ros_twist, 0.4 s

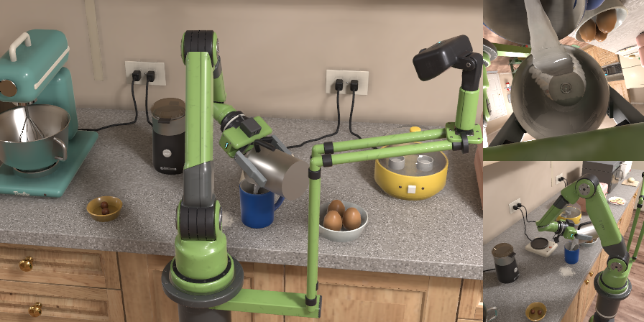R 203 -133 160, -58 -70 -42, 78 -63 -1, 88. Camera -1269 -299 1076, 85 14 -51, 15 -99 -2

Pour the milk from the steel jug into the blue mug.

twist: {linear: {x: 0.013, y: 0.017, z: 0.018}, angular: {x: -0.28, y: 0.22, z: 0.00}}
gripper: {position: 0.079}
